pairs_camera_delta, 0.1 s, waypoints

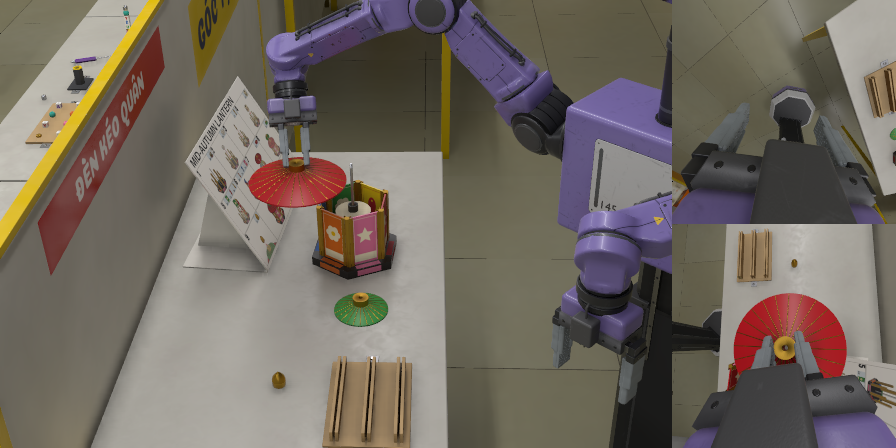R -78 -125 1970, 8 100 -6, -100 8 -4, 30. L 348 202 1348, 5 84 54, -69 -36 63, 94. Base. Camera 1239, -5 -84 -54

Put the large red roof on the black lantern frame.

R: position x=+67 y=-48 z=+35 rotation rx=-0.5 ry=-7.4 rz=-4.9 grip=-3 | L: position x=+0 y=+0 z=+0 rotation rx=+0.0 ry=-0.1 rz=+0.0 | base forward=+0 left=+0 turn_left=+0.0
